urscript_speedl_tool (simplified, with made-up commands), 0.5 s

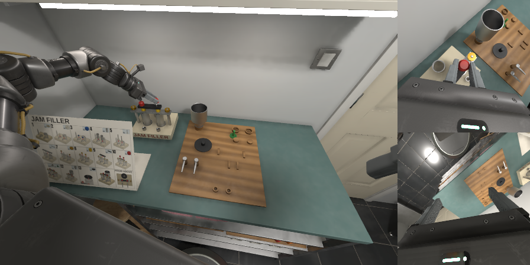R 249 155 55, -11 98 16, -83 -18 54, 110. L -218 429 638, 59 76 26, 40 0 -91, 25. Base. Head 21 46. Camera 643, 0 72 69, 100 0 0

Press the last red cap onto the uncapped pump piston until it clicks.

right: speedl(in_tool([0.000, 0.000, 0.000, 0.00, 0.00, 0.00]), a=5)
right: rq_move(0)
left: speedl(in_tool([-0.026, 0.002, 0.028, -0.01, -0.01, -0.01]), a=5)
left: rq_move(219)
set_base([0.000, 0.000, 0.000])
set_head([0.00, 0.00])
